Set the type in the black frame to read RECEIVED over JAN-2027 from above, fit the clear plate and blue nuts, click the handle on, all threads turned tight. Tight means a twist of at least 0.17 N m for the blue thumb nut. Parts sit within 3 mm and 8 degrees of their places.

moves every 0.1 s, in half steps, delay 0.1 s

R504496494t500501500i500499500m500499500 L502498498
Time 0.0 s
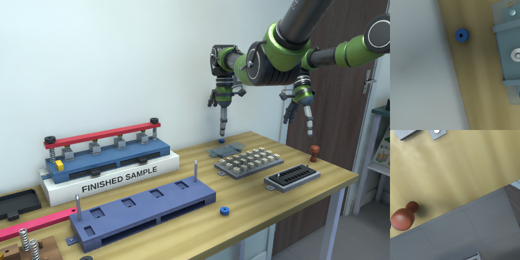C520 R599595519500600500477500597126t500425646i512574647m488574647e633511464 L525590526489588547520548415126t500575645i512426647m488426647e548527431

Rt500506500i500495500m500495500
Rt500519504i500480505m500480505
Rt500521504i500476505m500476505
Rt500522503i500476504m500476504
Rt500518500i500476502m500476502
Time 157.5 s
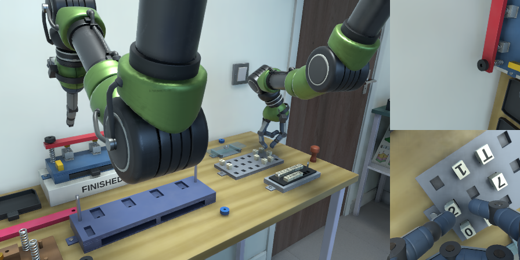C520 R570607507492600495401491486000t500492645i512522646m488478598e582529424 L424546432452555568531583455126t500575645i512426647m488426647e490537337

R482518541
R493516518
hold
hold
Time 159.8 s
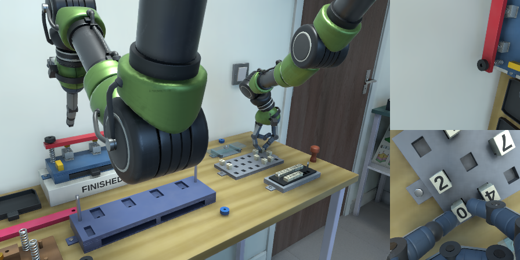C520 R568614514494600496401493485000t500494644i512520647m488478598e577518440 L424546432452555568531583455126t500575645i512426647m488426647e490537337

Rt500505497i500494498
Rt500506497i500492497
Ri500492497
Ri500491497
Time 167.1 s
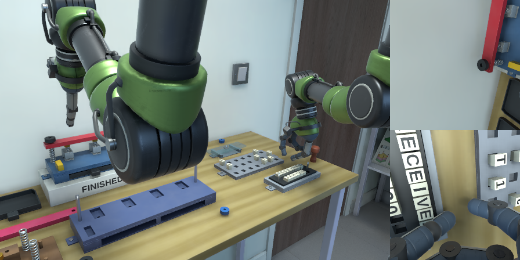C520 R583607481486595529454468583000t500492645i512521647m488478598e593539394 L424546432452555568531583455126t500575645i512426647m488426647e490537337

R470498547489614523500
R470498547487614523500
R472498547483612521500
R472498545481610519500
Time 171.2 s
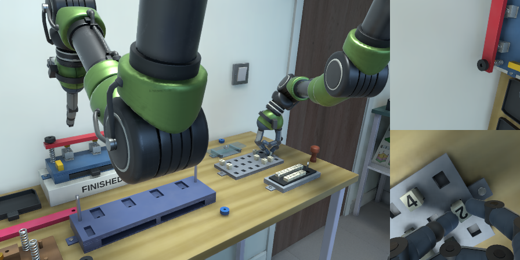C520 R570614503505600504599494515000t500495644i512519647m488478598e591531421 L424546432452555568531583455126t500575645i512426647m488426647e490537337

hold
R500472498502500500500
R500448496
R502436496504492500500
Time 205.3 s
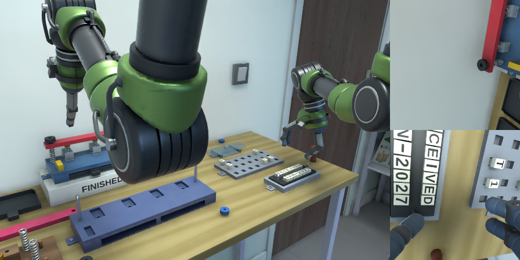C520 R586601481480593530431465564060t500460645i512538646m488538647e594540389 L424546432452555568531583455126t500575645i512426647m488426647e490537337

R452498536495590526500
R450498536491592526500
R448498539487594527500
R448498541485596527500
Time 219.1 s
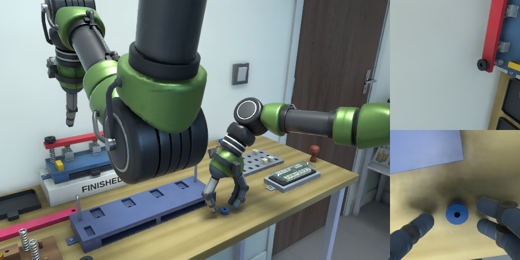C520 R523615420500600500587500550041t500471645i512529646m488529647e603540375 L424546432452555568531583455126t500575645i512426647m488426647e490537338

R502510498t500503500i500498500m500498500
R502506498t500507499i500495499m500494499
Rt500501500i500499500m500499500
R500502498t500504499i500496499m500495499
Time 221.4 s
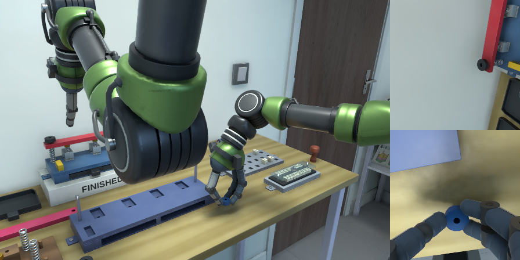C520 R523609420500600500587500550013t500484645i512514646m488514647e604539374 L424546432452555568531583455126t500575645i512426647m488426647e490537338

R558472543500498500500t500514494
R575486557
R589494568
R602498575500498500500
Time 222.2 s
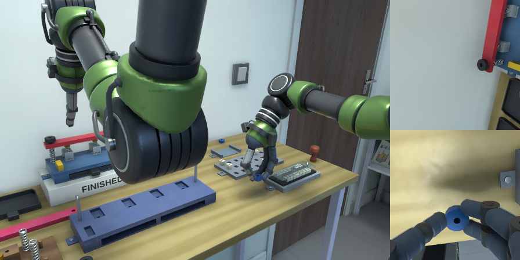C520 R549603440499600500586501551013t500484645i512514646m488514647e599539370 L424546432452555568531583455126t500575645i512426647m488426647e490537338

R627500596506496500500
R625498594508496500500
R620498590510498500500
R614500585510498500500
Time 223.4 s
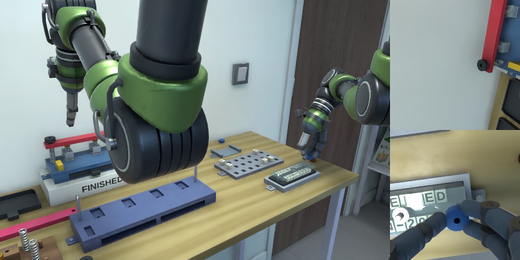C520 R595604476499600508584497554013t500484645i512514646m488514647e597539396 L424546432452555568531583455126t500575645i512426647m488426647e490537337

hold
hold
R500498496
hold
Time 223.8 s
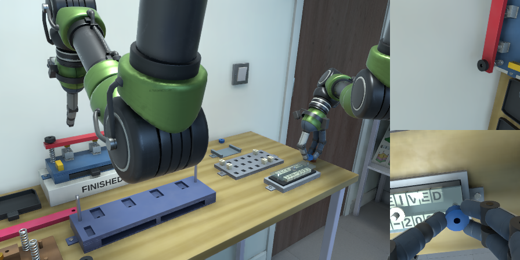C520 R596605477500600500584500554013t500484645i512514646m488514647e597538401 L424546432452555568531583455126t500575645i512426647m488426647e490537337

Ri500488495m500487494
hold
R500502500
R498506500
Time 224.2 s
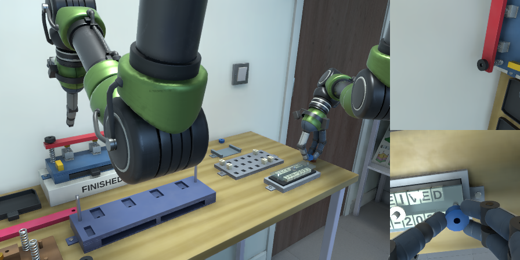C520 R596605476500600500584500554013t500484645i512514646m488514646e597538401 L424546432452555568531583455126t500575645i512426647m488426647e490537337

R498508498
R498508498
R500508496
R500506498
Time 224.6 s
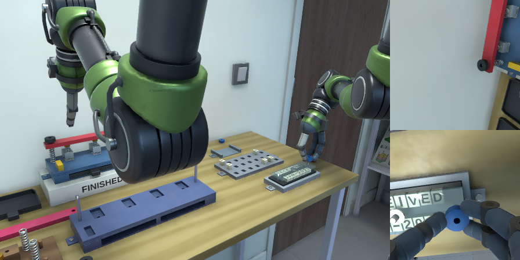C520 R595606477500600500584500554013t500484645i512514646m488514646e597538401 L424546432452555568531583455126t500575645i512426647m488426647e490537337

R500504498
R500504498
hold
R500502498
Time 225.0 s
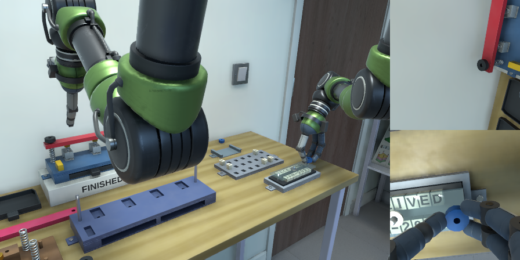C520 R595607477500600500584500554013t500484645i512514646m488514646e597538402 L424546432452555568531583455126t500575645i512426647m488426647e490537337

R500502498500512500500
R500500498500534500500
R500500498500564500500
R502500498500594500500
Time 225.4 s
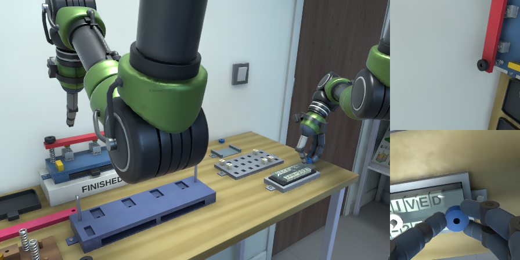C520 R595608477500600500587500549013t500484645i512514646m488514646e597538401 L424546432452555568531583455126t500575645i512426647m488426647e490537337

R502500498500612502500
R502498498502622502500
R500498498502626502500
R500500498502628500500
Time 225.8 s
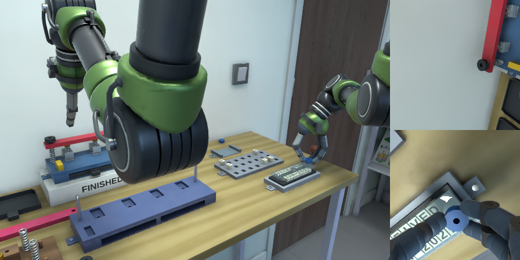C520 R596608477500600500600500494013t500484645i512513646m488514646e596540392 L424546432452555568531583455126t500575645i512426647m488426647e490537337

R500500498502628500500
R502500498502628500500
R502500498502624500500
R502500498502620500500
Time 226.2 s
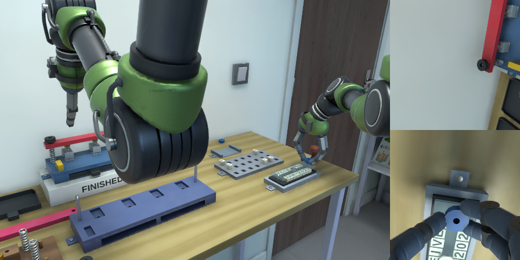C520 R596608477501600499570499428013t500484645i512513646m488514646e594540380 L424546432452555568531583455126t500575645i512426647m488426647e490537338

R500498500502604500500
R500498500504568500500
hold
hold
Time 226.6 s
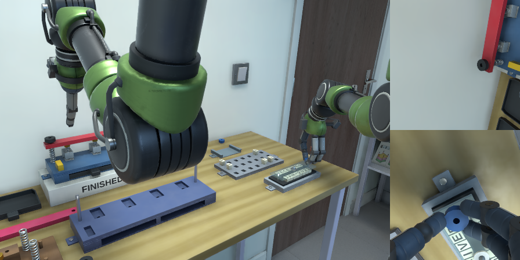C520 R596608477500600499517499401013t500484645i512513646m488514646e594540374 L424546432452555568531583455126t500575645i512426647m488426647e490537338

hold
hold
Rt500512496i500491497m500490497 L502500496
Rt500505499i500496499m500496499 L504500494
Rt500499500i500501500m500501500 L506500490
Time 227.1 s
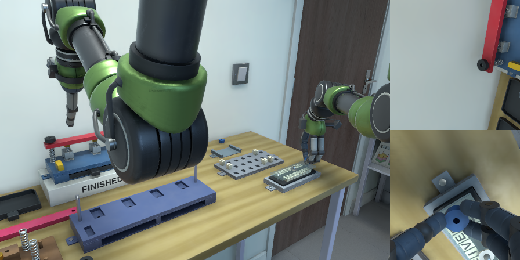C520 R596608477500600500513500401013t500484645i512513646m488514646e594540374 L424546432452555568531583455126t500575645i512426647m488426647e490537337

R500494496t500498500i500502500m500502500 L508500490
R500474496504502500500t500497500i500503500m500503500 L508502490
R500452496506500502500t500496500i500504500m500504500 L508502490
R500442498508488502500t500493500i500509500m500507500 L507502488
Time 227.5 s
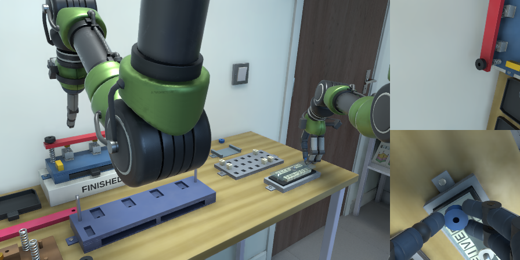C520 R596607477500600501512501401018t500481645i512516647m488517646e594540373 L425547431452555568531583455126t500575645i512426647m488426647e491538336

R498448498508474500500t500495500i500507500 L507502486
R496464500510460500500m500505500 L509502486
R492480500510450500500t500499500i500502500 L509502486
R488492501512440497500i500501500 L509502486
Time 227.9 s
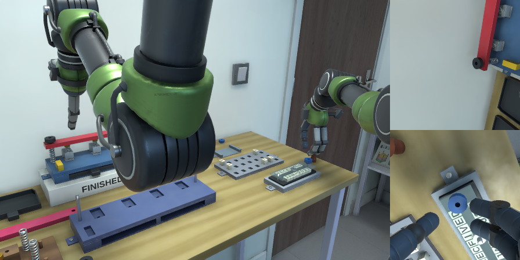C520 R595598477500600505524505403031t500475645i512523646m488523646e594540371 L426547429452555568531584455126t500575645i512426647m488426647e492538335

R484498503512432497500 L509502486
R480500503514424495500 L509502486
R478498505516416493500 L511502483
R474498505518410491500 L511502483
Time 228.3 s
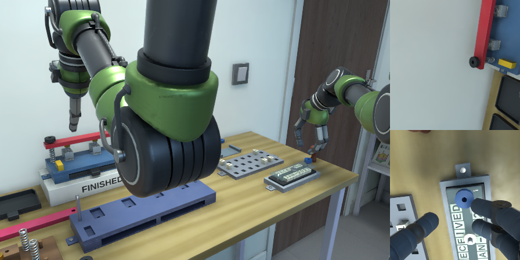C520 R593598478498599511557510418032t500475645i512524647m488524646e593540371 L428548427452555568531583455126t500575645i512426647m488426647e494539332

R472498505520404489500 L511500483
R470498505521398487500 L511500483
R468500508523394483500 L511502483
R466498510525390479500 L511502483
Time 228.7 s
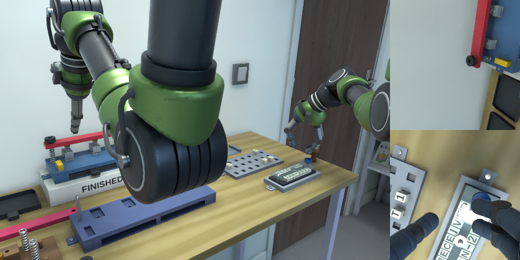C520 R588598479496598520591512460032t500475645i512524647m488524646e593540375 L429548424452555568531584455126t500575645i512426647m488426647e496539330

R462500508525386477500 L511502483
R460498508525384473500 L511500481
R458500508525382469500 L511502481
R458498510524382463500 L511502481
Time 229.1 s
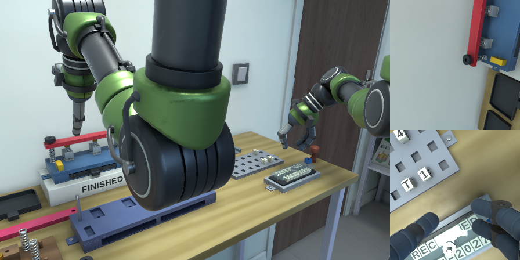C520 R582598481493595530597500524032t500475645i512524647m488524646e594540382 L431549422452555568531583455126t500575645i512426647m488426647e497539328

R456498510522380459500 L511502481
R456498508522380457500 L511500481
R456498510522380455500 L511500481
R456498508522380453500 L511500481
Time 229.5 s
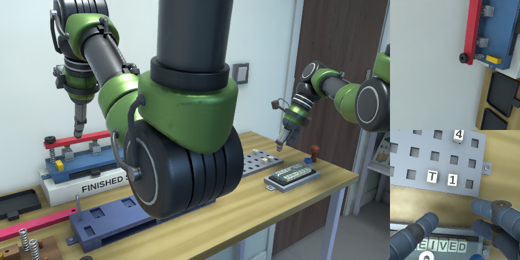C520 R575598483490592538558474577032t500475645i512524647m488524646e594540389 L433549419452555568531583455126t500575645i512426647m488426647e499540325

R454498510522380449500 L511500481
R454498508518382447500 L511500481
R454498510516382447500 L511500483
R456498510512384447500 L511500483
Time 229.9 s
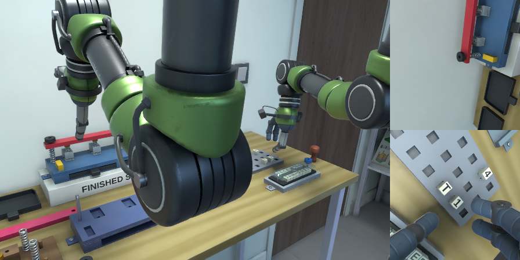C520 R568598485489590542488457589032t500475645i512524647m488524646e592539393 L435549417452555568531583455126t500575645i512426647m488426647e501540322

R458498510510384447500 L511500483
R460496510506386448500 L511500483
R460496510504388450500 L511498483
R462498510500392454500 L511498483
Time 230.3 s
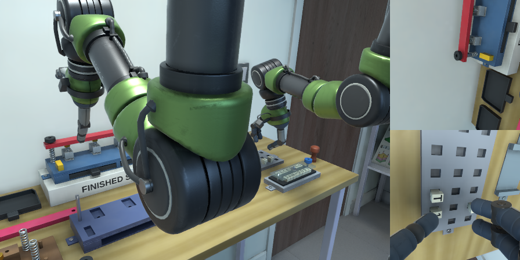C520 R560598487488591540425466556032t500475645i512524647m488524646e588539395 L436550414452555568531583455126t500575645i512426647m488426647e503540320

R464498508496394456500 L511498483
R466498510492396460500 L511498485
R468498510490400462500 L509498486
R472498507488404469500 L509498486
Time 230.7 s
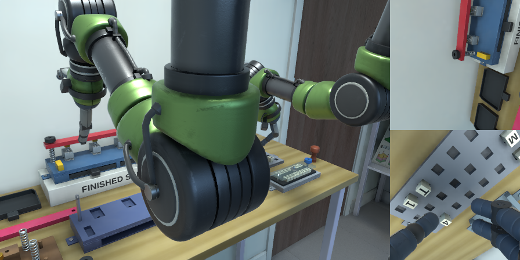C520 R554598488490594531401489500032t500475645i512524647m488524646e586539396 L438549412452555568531583455126t500575645i512426647m488426647e504540318

R474498507487408473500 L509500486
R478498505487414477500 L509500488
R480498505489422480500 L509498488
R484498505489430484500 L508498490
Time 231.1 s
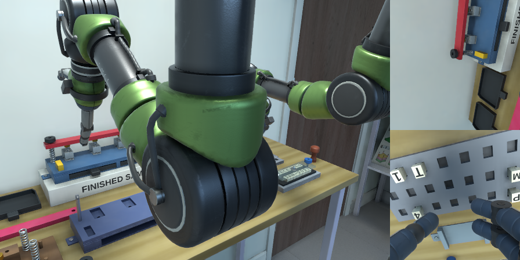C520 R549598490493598519414503449032t500475645i512524647m488524646e584538397 L439550410452555568531583455126t500575645i512426647m488426647e506540316

R486498505489438488500 L508498490
R490498502488446491500 L508498490
R494498502488456493500 L506498490
R498498500492470496500
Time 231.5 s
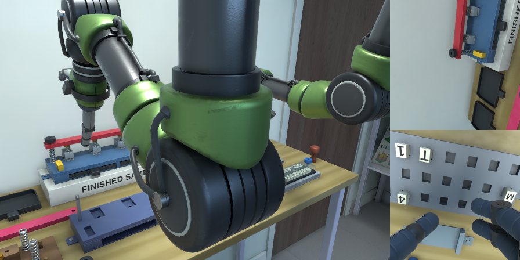C520 R547598491495599510439505421032t500475645i512524647m488524646e584538398 L440549409452555568531583455126t500575645i512426647m488426647e507540314

R500498500496484498500
hold
hold
L502500498
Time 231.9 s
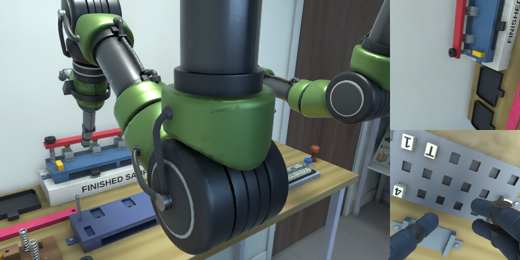C520 R546598491496600506450503413032t500475645i512524647m488524646e584538398 L441549408452555568531583455126t500575645i512426647m488426647e507540314

hold
hold
hold
L502500500
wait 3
B501499500
B508495500
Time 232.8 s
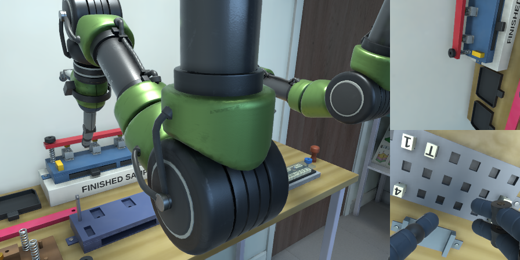C520 R546598491496600506450503413032t500475645i512524647m488524646e584538398 L441550408452555568531583455126t500575645i512426647m488426647e507540314

B519487499
B532478499
B541471499
B544469499
